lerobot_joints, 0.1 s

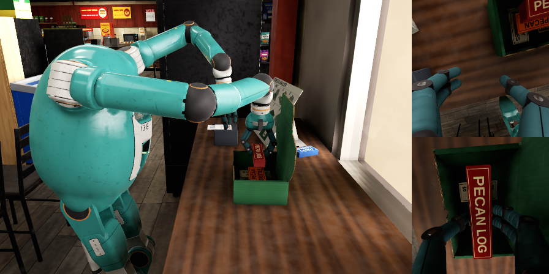R joints 86 26 -67 71 -95 85 -120, 518 10 127, 1 13 -99, 100 -1 0, 32, tips 0 -24 145, 12 25 146, -12 25 146. L joints 109 72 -103 120 -86 62 -39, 418 205 173, 15 -4 -99, -29 -96 0, 67, tips 0 43 146, 12 -41 147, -12 -41 147. Torso joints 487. Base. Camera 428 -1026 527, -8 94 -32, 100 8 -1
{"right_j1.pos": 86.0, "right_j2.pos": 26.5, "right_j3.pos": -67.0, "right_j4.pos": 70.7, "right_j5.pos": -95.2, "right_j6.pos": 84.6, "right_j7.pos": -119.5, "right_grip.pos": 25, "right_thumb_x.pos": 0.0, "right_thumb_y.pos": -24.0, "right_thumb_z.pos": 145.1, "right_index_x.pos": 11.5, "right_index_y.pos": 24.7, "right_index_z.pos": 146.4, "right_middle_x.pos": -11.5, "right_middle_y.pos": 24.5, "right_middle_z.pos": 146.2, "left_j1.pos": 108.5, "left_j2.pos": 72.1, "left_j3.pos": -103.3, "left_j4.pos": 120.3, "left_j5.pos": -85.8, "left_j6.pos": 62.5, "left_j7.pos": -39.4, "left_grip.pos": 53, "left_thumb_x.pos": 0.0, "left_thumb_y.pos": 42.5, "left_thumb_z.pos": 145.5, "left_index_x.pos": 11.5, "left_index_y.pos": -41.5, "left_index_z.pos": 146.7, "left_middle_x.pos": -11.5, "left_middle_y.pos": -41.5, "left_middle_z.pos": 146.7, "t1.pos": 487.0, "forward.pos": 0.0, "left.pos": 0.0, "turn_left.pos": 0.0}

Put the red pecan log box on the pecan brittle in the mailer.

{"right_j1.pos": 85.0, "right_j2.pos": 26.1, "right_j3.pos": -67.6, "right_j4.pos": 70.3, "right_j5.pos": -95.9, "right_j6.pos": 83.4, "right_j7.pos": -119.7, "right_grip.pos": 13, "right_thumb_x.pos": 0.0, "right_thumb_y.pos": -16.3, "right_thumb_z.pos": 143.0, "right_index_x.pos": 11.5, "right_index_y.pos": 19.4, "right_index_z.pos": 144.8, "right_middle_x.pos": -11.5, "right_middle_y.pos": 18.3, "right_middle_z.pos": 144.6, "left_j1.pos": 108.5, "left_j2.pos": 72.1, "left_j3.pos": -103.3, "left_j4.pos": 120.2, "left_j5.pos": -85.8, "left_j6.pos": 62.4, "left_j7.pos": -39.4, "left_grip.pos": 53, "left_thumb_x.pos": 0.0, "left_thumb_y.pos": 42.8, "left_thumb_z.pos": 145.5, "left_index_x.pos": 11.5, "left_index_y.pos": -42.1, "left_index_z.pos": 146.6, "left_middle_x.pos": -11.5, "left_middle_y.pos": -42.1, "left_middle_z.pos": 146.7, "t1.pos": 487.0, "forward.pos": 0.1, "left.pos": 0.0, "turn_left.pos": 0.0}
